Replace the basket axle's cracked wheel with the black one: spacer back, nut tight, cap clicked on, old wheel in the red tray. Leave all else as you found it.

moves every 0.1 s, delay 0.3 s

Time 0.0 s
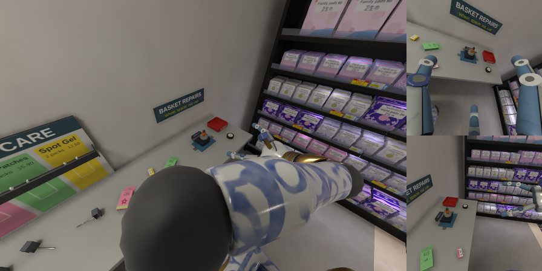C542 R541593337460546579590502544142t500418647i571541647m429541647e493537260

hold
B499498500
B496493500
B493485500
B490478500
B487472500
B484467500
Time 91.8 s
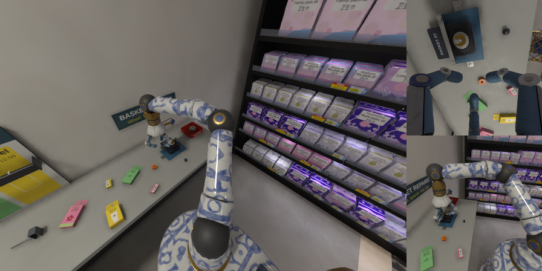C542 R437636376500600500513500401046t500469633i527515633m474515633e512571345

R487532482499498500500
R492535490499498500500
R497535496
R500524499
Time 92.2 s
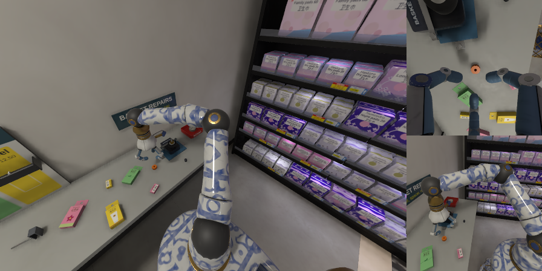C542 R429647364500600501516500401046t500469633i527515633m474515633e508573347

R500513500
R500505500
hold
hold
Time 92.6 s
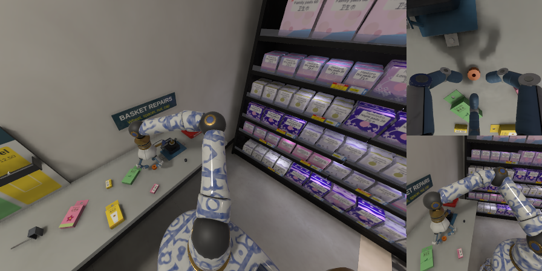C542 R429657363500600500516500401046t500469633i527515633m474515633e507576349

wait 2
R500504500t500504500i495498500m504498500e502505503
R500508500
R500512500i496498500m504498500
R500513500t500505500i496497500m504498500
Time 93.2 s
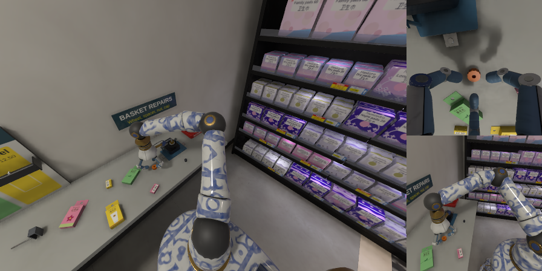C542 R429658363500600500516500401045t500469633i527515633m474515633e507577350

R501511500t500505500i496497500m504498500
R500509500i496497500m504498500
R500506500t500503500i495498500m504497500
R500504500t500503500i495498500m504497500
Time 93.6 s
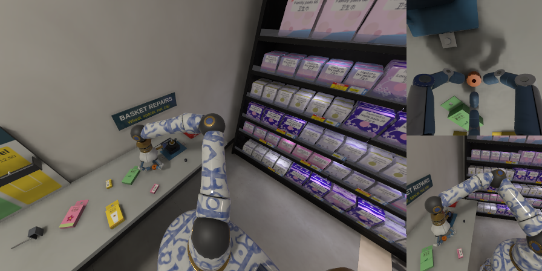C542 R429663363500600500517500401034t500475633i521512633m479512633e507579351

Rt500504500i495498500m504497500
Rt500501500i500499500m504498500
Rt500501498i498498498m503499498
Rt500505496i493495495m507496495
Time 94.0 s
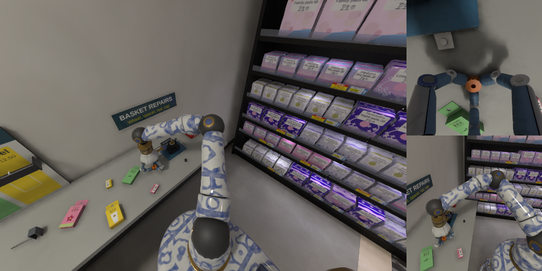C542 R429666363500600500516500401023t500479633i516510633m483509633e506580351

Rt500508495i488494492m510494492
Rt500506497i491495495m507495495
hold
hold
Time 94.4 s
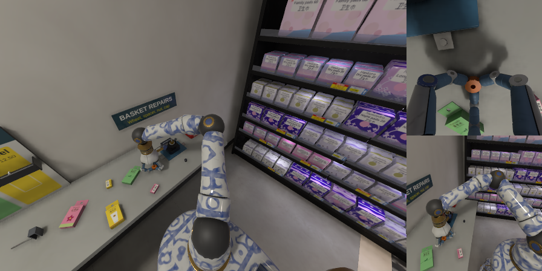C542 R429666363500600500516500401021t500480632i515509632m485509632e506580351

R500493500500498500500
R500484500500497500500
R500471500500495500500
R501460500500493500500e505487492
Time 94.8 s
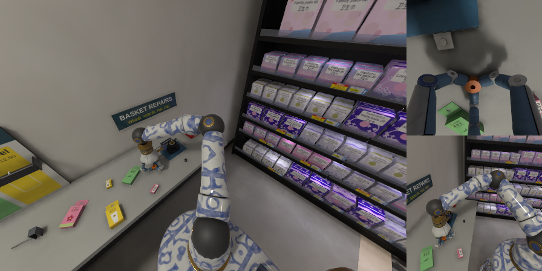C542 R429665363500600500517500401021t500480632i515509632m485508632e507580351

R503455503500492500500m508495495e507488492
R506456508500491500500t500507496i490494493m510495493e507490493
R510462515500490500500t500508496i489494493m511494493
R515470522500489499500i489493492m511494492
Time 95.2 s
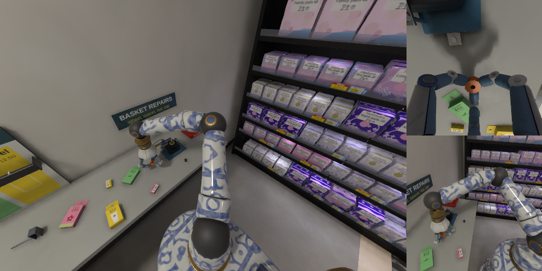C542 R429652363500600500525500403021t500480632i515509632m485508632e509575348

R520478530500488499500
R524486536500488499500m511493492
R526491540500488500500
R527495541500489500500e509513507
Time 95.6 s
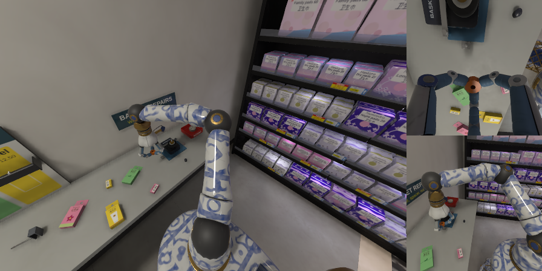C542 R434637371500600500540501408021t500480632i515509632m485509632e513573346

R525497538500490499500e506513507
R521499533500491499500e503510505
R515503523501493500500e502508505
R509508513501496500500
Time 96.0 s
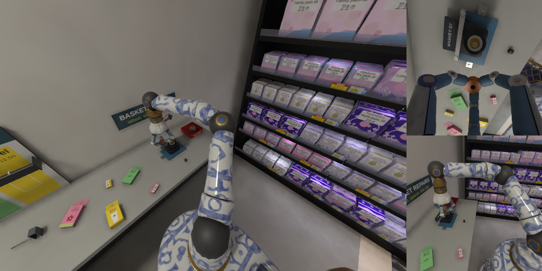C542 R445633387499600500555500416021t500480632i515508632m485508632e516577349

R504508506501498500500
R501507502
R500505500
hold
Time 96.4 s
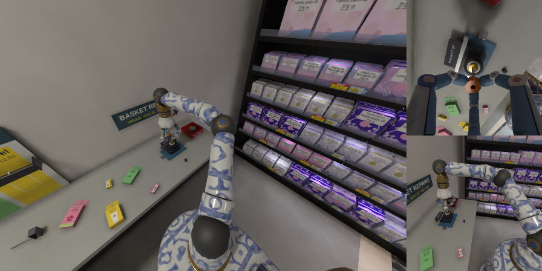C542 R450635396499600500562500421021t500480632i515508632m485508632e518581350

hold
hold
R499499500500499500500
hold
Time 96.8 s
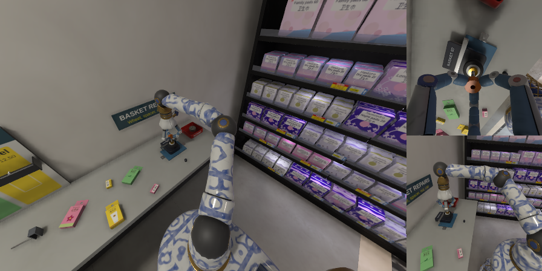C542 R450637396500600500562501422021t500480632i515508632m485508632e518581350

R500500500
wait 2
R500501500
R500502500
R500504500
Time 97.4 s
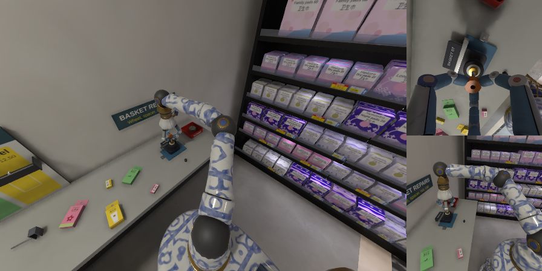C542 R450637396500600500563500422021t500480632i515508632m485508632e518581350

R500505500
R500505500
R500505500
R500505500
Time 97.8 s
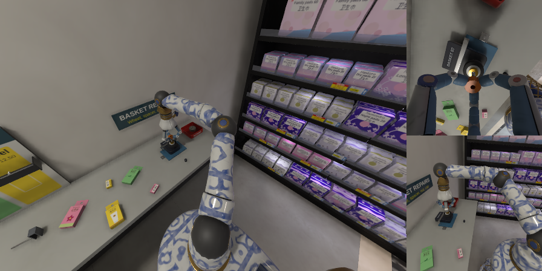C542 R450639397500600500563500422021t500480632i515508632m485508632e518582351

R500505500
R500505500
R500505500
R500506500
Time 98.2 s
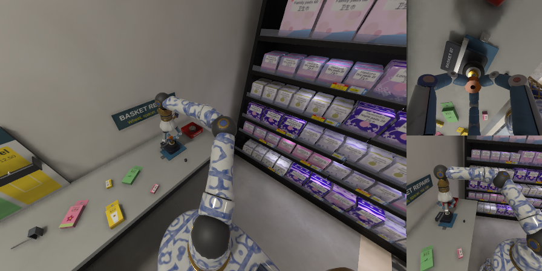C542 R450641396500600500563500422021t500480632i515508632m485508632e518582351

R501506500
R501505500
R500504500
R499503500
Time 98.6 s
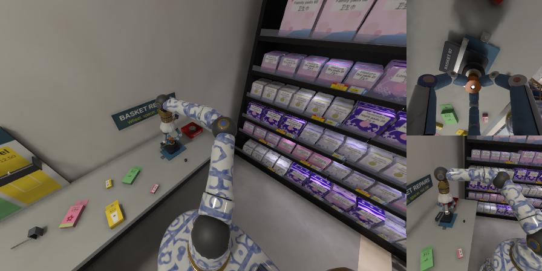C542 R450643396500600500563500422021t500480632i515508632m485508632e519583351

hold
hold
R500499500500506500500
R500499500500513500500
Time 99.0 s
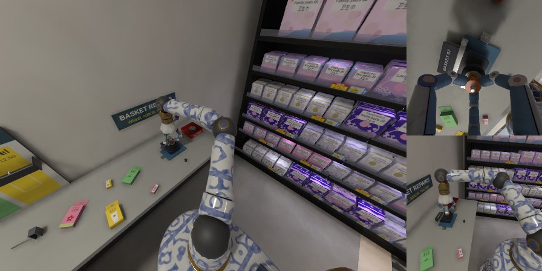C542 R450645397500600500563500422021t500480632i515508632m485508632e519584352

R500500500500523500500e499497499
R500500499500534500500i488494492m511492492
R499500499500545500500
R499499499500552501500e496490495
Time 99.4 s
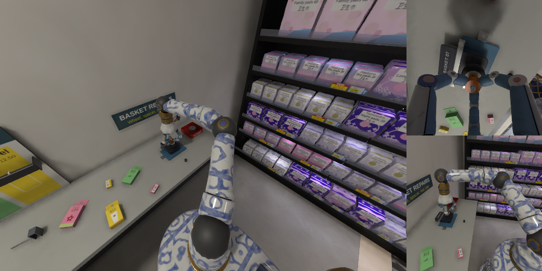C542 R450645396500600500547500412021t500480632i515508632m485509632e519583351

R499499500500555501500
R499500500500556501500
R499500500501557500500e494488494
R499500500500556500500
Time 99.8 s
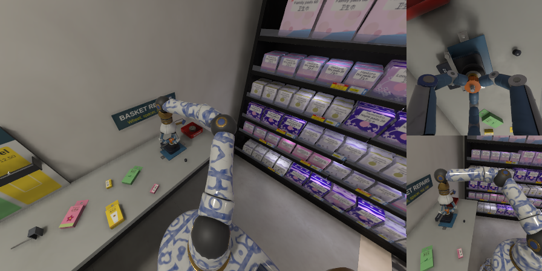C542 R450645396500600500477500403021t500480632i515508632m484508632e517578349

R499500500500556501500
R499500501500556501500e493489494
R500500501500556501500
R500500501500556501500
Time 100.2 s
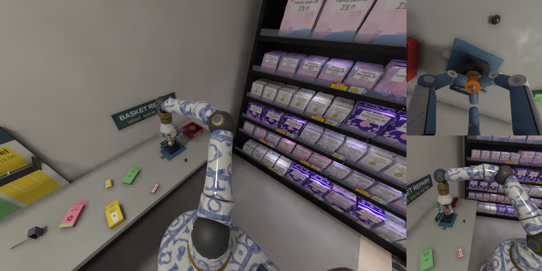C542 R450645396500600500413500452021t500479632i515508632m484508632e514573346

R500500501500556500500e491490494
R500500501500556501500
R500500501500556501500
R501500501500556501500e491492493
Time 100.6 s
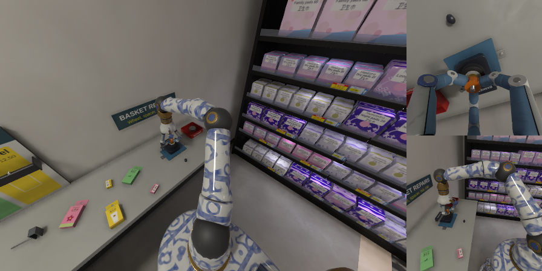C542 R450645397500600500405500532021t500480632i514509632m484508632e510568344

R501500501500556500500
R501500500500556500500
R501500500500556501500e492491493
R501500500500556501500m511492491
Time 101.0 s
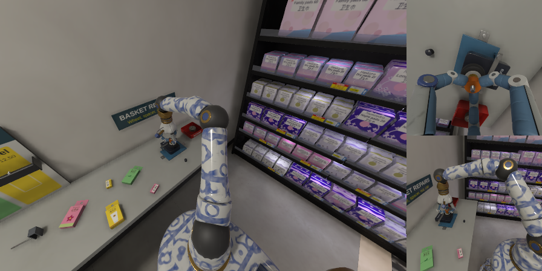C542 R450645398500600500460500591020t500480632i515508632m484508632e506564340

R501500500500556501500
R501500500500556500500e491493493
R501500500500556500500
R501500499500556500500
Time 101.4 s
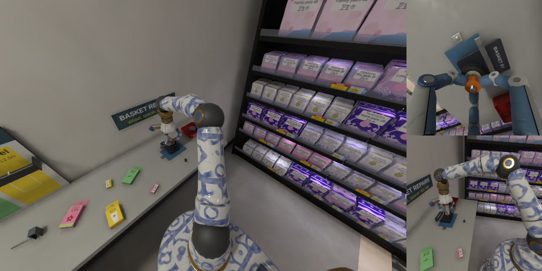C542 R450645398500600500540500592021t500480632i514509632m484508632e502561337

R501500499501557500500
R501500499501556500500e491495493
R500500499500555501500
R500500499500555501500
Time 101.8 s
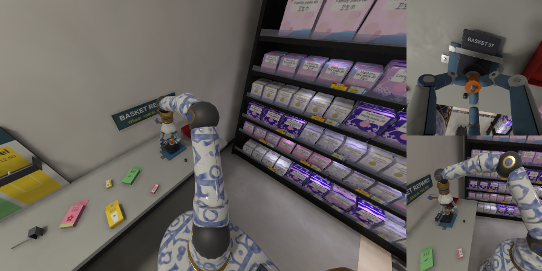C542 R451645398500600500595500532021t500480632i514509632m484508632e497558334

R500500499500547500500
R500500500500537500500
R500500500500521500500
hold
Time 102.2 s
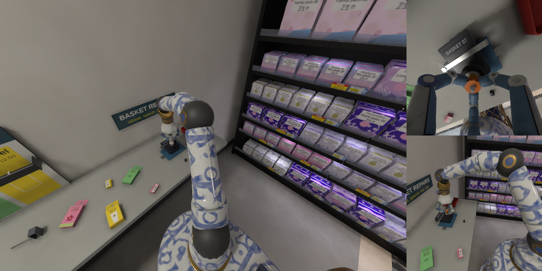C542 R451645397500600500590500457021t500479632i514509632m484508632e493556331

Rt500506497i491494494m510493492
Rt500505497i493495495m508494493
Rt500504498i495496496m506496495
R500500501500499500500t500501500i498499499m502498499
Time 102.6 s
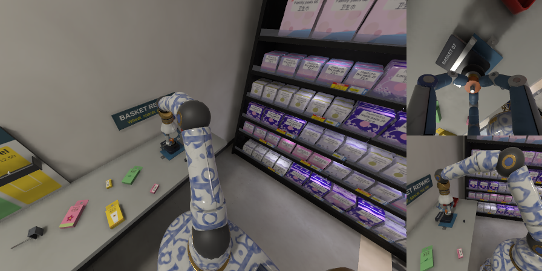C542 R451645397500600500581500441021t500479632i514509632m484508632e492556331

R500499501500495500500t500499500i501500500m500500501
R500499500500486500500i501501500m499501500e506501503
R500500500500476500500t500498500i502501500m499501500
R500500501500462500500t500498500i502500500m498501500
R499499501500449499500t500494500i506503500m495504500
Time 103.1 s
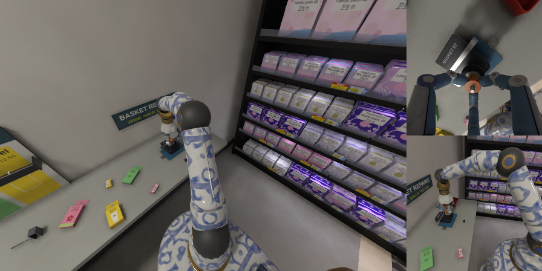C542 R451645397500600500586500449024t500478633i515510632m483508633e493556331

R500499501500442499500t500495500i506503500e512505507
R500500500500441499500t500499500
R500500500500442500500t500501500
R499500500500441500500e512507508
